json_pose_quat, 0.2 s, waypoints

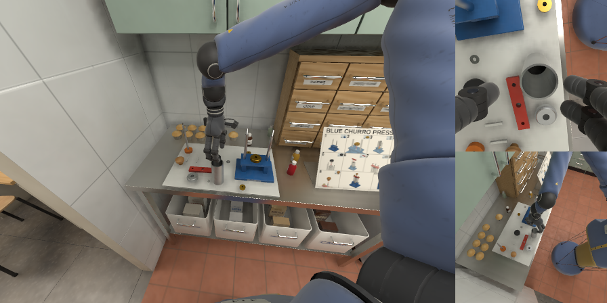R 644 -107 204, -1 -1 -100, -84 54 0, 69, tips 0 -47 176, 15 45 178, -15 45 178. Base. Head -14 40. Camera 139 -25 633, 74 -18 -65, -24 -97 0
{"arm": {"position": [0.644, -0.107, 0.204], "rotation": [0.006, 0.478, -0.878, 0.005], "gripper": 0.069, "thumb": [0.000, -0.047, 0.176], "index": [0.015, 0.045, 0.178], "middle": [-0.015, 0.045, 0.178]}, "base": [0.000, 0.000, 0.000], "head": [-0.244, 0.698]}

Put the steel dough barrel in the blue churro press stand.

{"arm": {"position": [0.640, -0.098, 0.183], "rotation": [0.003, 0.487, -0.874, 0.001], "gripper": 0.070, "middle": [-0.015, 0.046, 0.178]}}
